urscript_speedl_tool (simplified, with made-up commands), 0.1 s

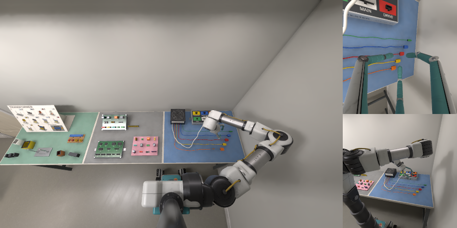R 408 1022 401, 53 84 14, 78 -41 -48, 43, tips 0 -28 199, 24 14 199, -24 14 200. Base. Camera 1199, 0 87 49, 100 1 0

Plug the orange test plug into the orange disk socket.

speedl(in_tool([-0.117, 0.101, 0.026, -0.34, 0.08, 0.57]), a=5)
rq_move(192)
set_thumb([0.000, 0.000, 0.000])
set_index([0.000, 0.000, 0.000])
set_middle([0.000, 0.000, 0.000])
set_base([0.000, 0.000, 0.00])
